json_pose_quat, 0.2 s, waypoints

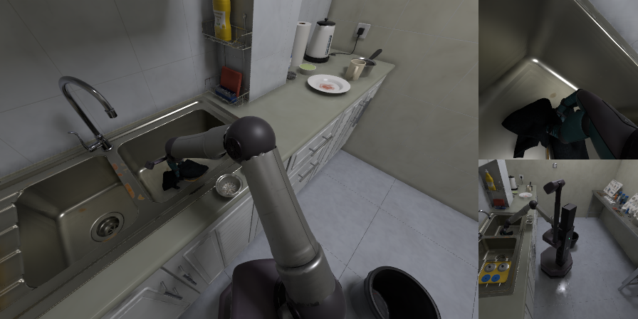R 513 460 690, -6 -6 -100, 76 65 -9, 3, tips 23 30 126, 21 50 120, 6 46 115, -10 40 66, -21 39 60. Base. Head 2 48. Camera 20 158 1335, 67 2 -74, 4 -100 0
{"arm": {"position": [0.513, 0.460, 0.690], "rotation": [0.016, -0.418, -0.907, 0.040], "gripper": 0.003, "thumb": [0.023, 0.030, 0.126], "index": [0.021, 0.050, 0.120], "middle": [0.006, 0.046, 0.115], "ring": [-0.010, 0.040, 0.066], "little": [-0.021, 0.039, 0.060]}, "base": [0.000, 0.000, 0.000], "head": [0.036, 0.839]}

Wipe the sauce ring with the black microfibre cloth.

{"arm": {"position": [0.485, 0.418, 0.686], "rotation": [0.018, -0.419, -0.907, 0.043], "gripper": 0.000, "thumb": [0.020, 0.047, 0.122], "index": [0.020, 0.042, 0.116], "middle": [0.005, 0.044, 0.114]}}
